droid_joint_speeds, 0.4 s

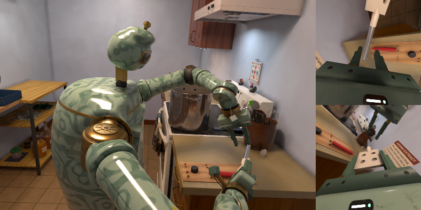R joints 89 59 -112 120 74 25 101, 471 -85 190, 47 88 -1, 37 -19 91, 63. L joints 115 23 -98 103 -125 92 -61, 514 45 232, 43 -7 -90, -81 42 -42, 36. Torso joints 372. Base. Camera 170 -693 597, 1 95 -30, 100 0 6

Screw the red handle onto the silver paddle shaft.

[-0.03, 0.37, 0.02, 0.01, -0.93, 0.05, -0.72, 0.52, -0.04, 0.30, -0.06, 0.11, 0.25, -0.15, -0.77, 0.67, 0.000, 0.000, 0.000, 0.000]
